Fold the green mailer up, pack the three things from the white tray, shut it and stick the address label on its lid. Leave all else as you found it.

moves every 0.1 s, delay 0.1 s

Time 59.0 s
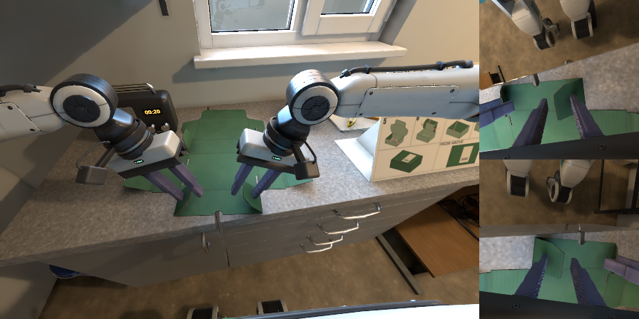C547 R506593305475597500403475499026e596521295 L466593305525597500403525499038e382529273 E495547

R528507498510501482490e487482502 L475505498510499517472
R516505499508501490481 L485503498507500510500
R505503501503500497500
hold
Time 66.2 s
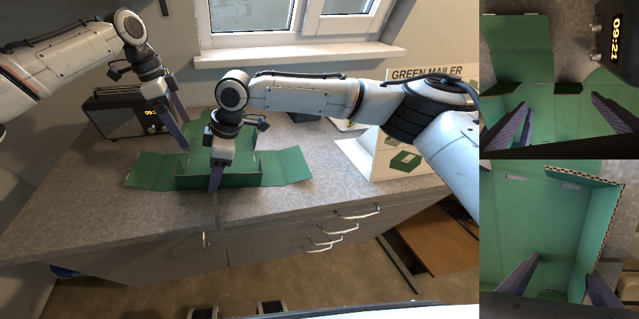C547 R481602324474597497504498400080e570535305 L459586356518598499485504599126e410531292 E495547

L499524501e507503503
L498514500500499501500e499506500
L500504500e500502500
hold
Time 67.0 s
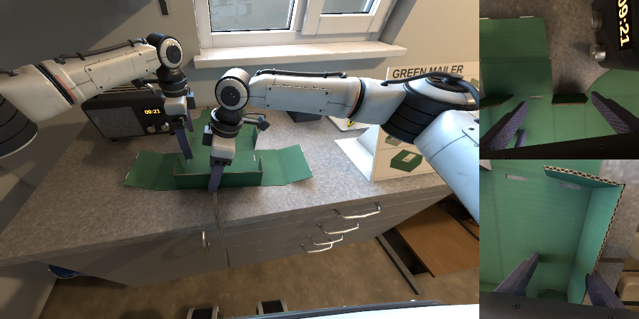C547 R481601324474597497504498400080e570535305 L459595356499600500486500599126e417531295 E495547

hold
L500501501
hold
L500501501
hold
L500502498
L500503493
L500501491500499500500
L500495492
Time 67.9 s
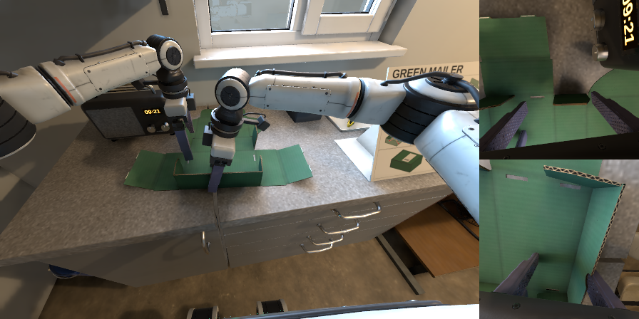C547 R481601324474597497504498400080e570535305 L459596355499600500486500599126e416531294 E495547

L500489492
L500487490
L501485488
L501484485497500500500
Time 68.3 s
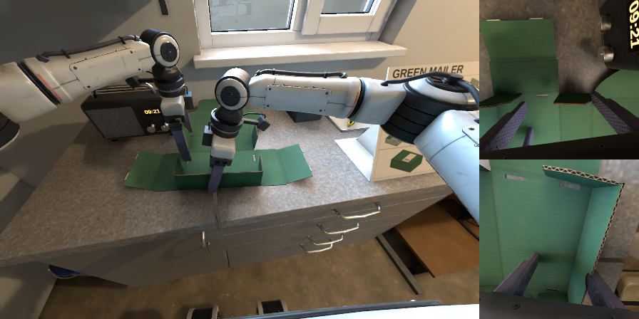C547 R481601324474597497504498400080e570535305 L459591351499600501485499599127e411529292 E495547

L501485482496500500500
L501487480496500500500
L501489477495500500500
L501490473493500499500
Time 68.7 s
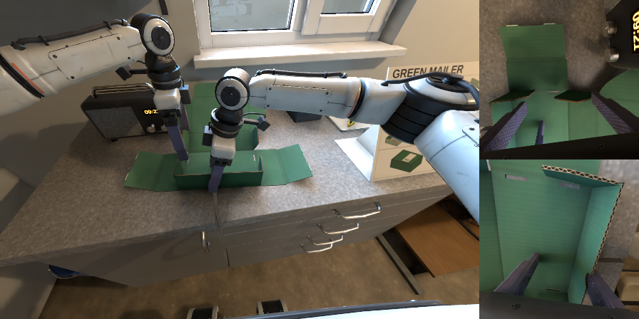C547 R481601324474597497504498400080e570535305 L459586345499600499485501599127e409527291 E495547

L502495470492500499500
L502501470e489500495
L501505472e488499494
L500508475
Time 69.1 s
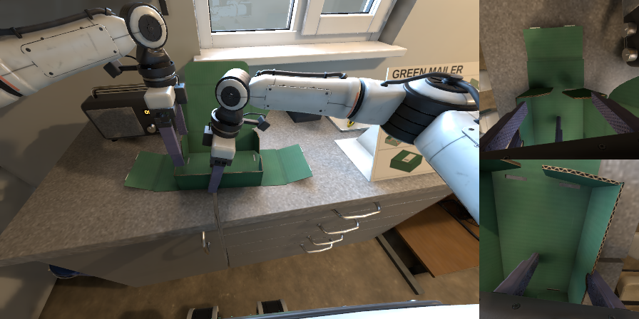C547 R481601324474597497504498400080e570536305 L460582335500600494484506599127e405526289 E495547

L500509481
L500508489
L500508494500500500500
L500510496506500501500
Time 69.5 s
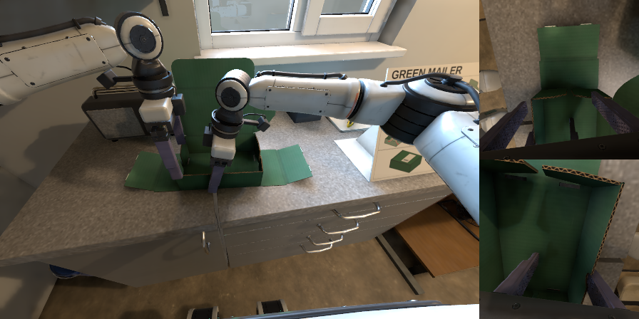C547 R481601324474597497504498400080e570536305 L460584328500600494485506599126e401526287 E495547

L500512497510500501500
L499513499512500500500
L499511502510500500487
L499507506
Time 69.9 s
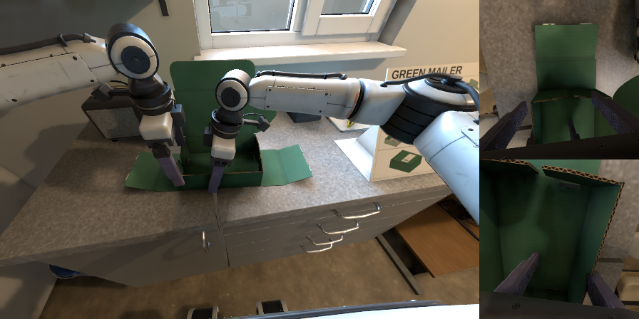C547 R481601324474597497504498400080e570536306 L460588327499599513484487598126e394527283 E495547

L499507507
L499510504
R504491499 L498510503
R511466497e511480497
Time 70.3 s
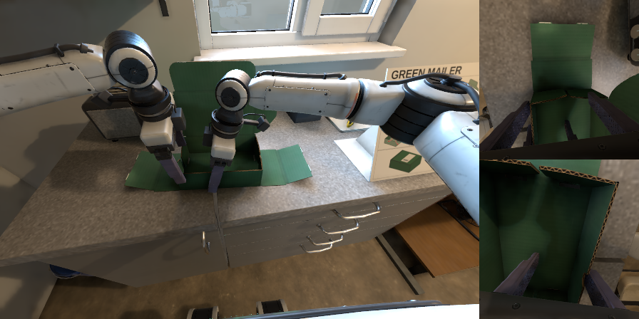C547 R481602324474597497504498400080e570536306 L460588329499599515484485598113e394528284 E495547

R518446496499502500497 L499509501
R525443495498504500500
R534456498496512501482
R546475503494525503500e547490484
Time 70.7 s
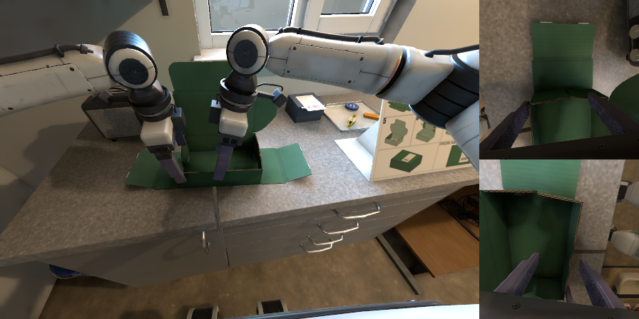C547 R490579322474596497498496400080e582524302 L460588329499599516484484597114e394527283 E495547

R553489507493533504473e555496478
R555495508492536504500
R555501508491537502485
R555506509491536498500
